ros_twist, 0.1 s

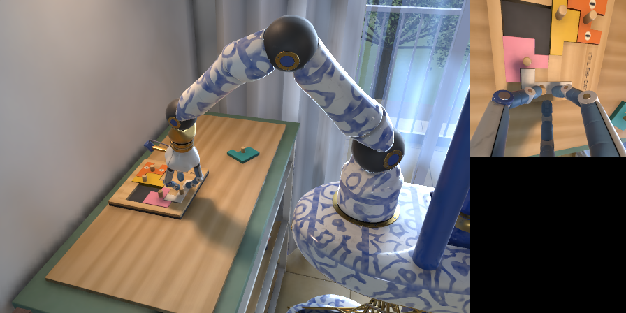R 546 1 67, 17 -19 -97, -48 -88 9, 19, tips 0 -19 145, 15 7 145, -15 7 145. Base. Camera 162 789 729, 23 -80 -56, -96 -27 -2

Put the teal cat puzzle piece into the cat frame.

twist: {linear: {x: -0.069, y: -0.181, z: 0.041}, angular: {x: -0.08, y: 0.05, z: -0.47}}
gripper: {position: 0.026}
thumb: {thumb_x: 0.000, thumb_y: -0.011, thumb_z: 0.005}
index: {index_x: 0.011, index_y: 0.016, index_z: 0.005}
middle: {middle_x: 0.000, middle_y: 0.000, middle_z: 0.000}
cmd_vel: {linear: {x: 0.000, y: 0.000}, angular: {z: 0.00}}
